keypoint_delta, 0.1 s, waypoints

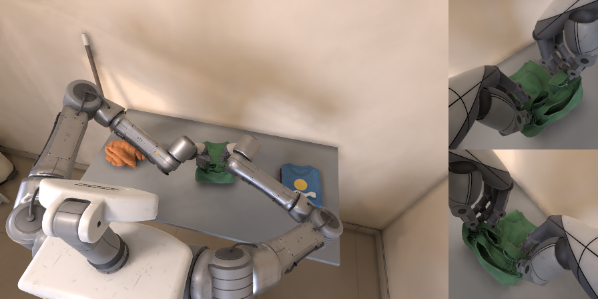R 29 947 654, -9 99 -14, -23 12 97, 0, tips 19 50 131, 25 66 135, 6 61 134, -11 58 131. L -77 948 653, 9 99 -15, -22 -12 -97, 0, tips 19 -49 132, 30 -62 136, 6 -62 135, -11 -59 129. Base. Camera 1104, 1 79 62, 100 -1 0

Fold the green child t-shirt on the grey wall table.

R499493533501499496501499496t502522488i497480492m500493497r500501500 L499492531501500500501500500t503473486i492520491m499512495r500500500 B500500500
